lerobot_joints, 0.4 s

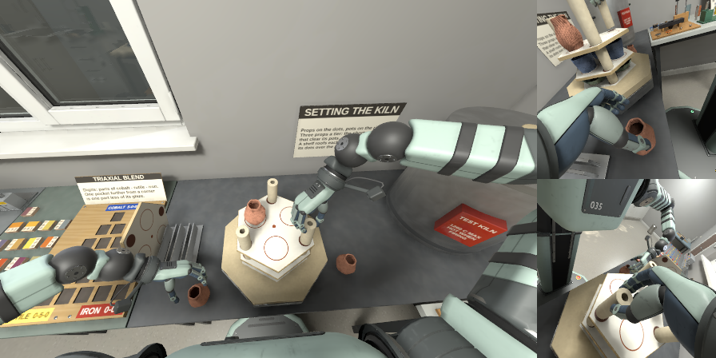R joints 138 45 51 120 34 -55 -96, 329 -121 289, -25 -7 -97, -26 97 0, 24, tips 13 21 104, 18 57 105, 4 58 106, -11 51 103. L joints 151 85 2 133 39 -22 -97, 244 209 108, -44 -25 -86, -50 87 0, 67, tips 12 1 105, 18 -79 106, 3 -79 106, -11 -79 102. Torso joints 728. Base. Head -4 49. Camera 132 -4 698, 66 -5 -75, -7 -100 0
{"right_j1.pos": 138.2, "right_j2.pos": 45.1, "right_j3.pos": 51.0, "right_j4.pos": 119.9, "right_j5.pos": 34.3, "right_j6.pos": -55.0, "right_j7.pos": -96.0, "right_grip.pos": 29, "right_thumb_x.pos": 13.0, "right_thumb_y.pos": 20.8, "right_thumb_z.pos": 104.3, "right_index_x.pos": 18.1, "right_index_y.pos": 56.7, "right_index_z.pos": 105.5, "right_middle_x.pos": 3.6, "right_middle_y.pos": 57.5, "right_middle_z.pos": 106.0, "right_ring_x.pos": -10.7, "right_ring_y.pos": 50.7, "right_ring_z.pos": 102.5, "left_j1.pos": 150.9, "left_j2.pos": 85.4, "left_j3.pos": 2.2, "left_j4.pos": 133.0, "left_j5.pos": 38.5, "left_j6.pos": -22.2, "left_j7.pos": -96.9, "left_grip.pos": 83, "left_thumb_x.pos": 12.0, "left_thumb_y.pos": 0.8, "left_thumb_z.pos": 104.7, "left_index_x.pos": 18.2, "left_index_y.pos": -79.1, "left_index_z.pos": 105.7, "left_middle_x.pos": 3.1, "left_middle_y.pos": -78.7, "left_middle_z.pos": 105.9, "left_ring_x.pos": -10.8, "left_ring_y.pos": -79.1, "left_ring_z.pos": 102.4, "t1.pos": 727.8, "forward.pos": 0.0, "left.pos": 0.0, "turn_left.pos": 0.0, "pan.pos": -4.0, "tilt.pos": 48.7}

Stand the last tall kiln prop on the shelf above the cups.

{"right_j1.pos": 137.8, "right_j2.pos": 45.3, "right_j3.pos": 50.8, "right_j4.pos": 120.3, "right_j5.pos": 34.2, "right_j6.pos": -54.2, "right_j7.pos": -96.2, "right_grip.pos": 11, "right_thumb_x.pos": 14.1, "right_thumb_y.pos": 34.5, "right_thumb_z.pos": 101.2, "right_index_x.pos": 17.5, "right_index_y.pos": 48.4, "right_index_z.pos": 103.4, "right_middle_x.pos": 3.6, "right_middle_y.pos": 51.6, "right_middle_z.pos": 104.2, "right_ring_x.pos": -10.7, "right_ring_y.pos": 50.6, "right_ring_z.pos": 102.5, "left_j1.pos": 150.7, "left_j2.pos": 85.3, "left_j3.pos": 2.4, "left_j4.pos": 133.0, "left_j5.pos": 38.4, "left_j6.pos": -22.1, "left_j7.pos": -96.7, "left_grip.pos": 83, "left_thumb_x.pos": 12.1, "left_thumb_y.pos": 0.3, "left_thumb_z.pos": 104.7, "left_index_x.pos": 18.1, "left_index_y.pos": -78.4, "left_index_z.pos": 105.7, "left_middle_x.pos": 3.1, "left_middle_y.pos": -78.2, "left_middle_z.pos": 105.9, "left_ring_x.pos": -10.8, "left_ring_y.pos": -79.3, "left_ring_z.pos": 102.4, "t1.pos": 727.8, "forward.pos": 0.1, "left.pos": 0.1, "turn_left.pos": 0.0, "pan.pos": -4.0, "tilt.pos": 48.7}
